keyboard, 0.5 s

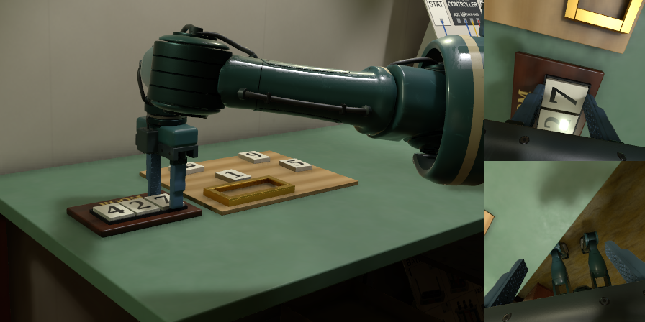R 480 105 1183, 0 100 0, 100 0 -1, 110. L -107 355 1053, 0 100 0, 63 0 -78, 55. Base. Camera 385, 1 27 96, 100 -5 0

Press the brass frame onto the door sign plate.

L> r5 z11
